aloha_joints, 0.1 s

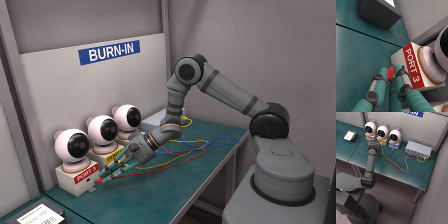R joints 63 -71 51 116 -31 -60 117, 626 105 61, 57 66 -49, 32 38 87, 16. Torso joints 695. Base. Camera -14 594 593, 54 -76 -36, -83 -56 -5
[1.097, -1.247, 0.889, 2.033, -0.536, -1.046, 2.035, 0.13, 0.695, 0.000, 0.000, 0.000]

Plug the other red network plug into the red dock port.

[1.175, -1.466, 0.880, 2.094, -0.162, -1.055, 1.927, 0.06, 0.698, 0.000, 0.000, 0.000]
